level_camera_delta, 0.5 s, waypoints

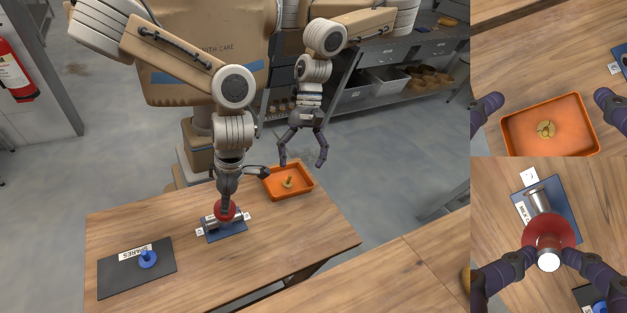R 12 501 304, 0 100 0, -7 0 -100, 18, tips 0 -17 146, 0 17 146. L 210 457 405, 1 84 -54, -100 0 -3, 80, tips 0 49 146, 0 -48 147. Base. Camera 627, 5 74 67, 100 -7 0

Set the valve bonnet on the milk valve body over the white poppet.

R499520501500500500486t500501500i500499500 L500500500500500500501t500500500i500500500 B500500500
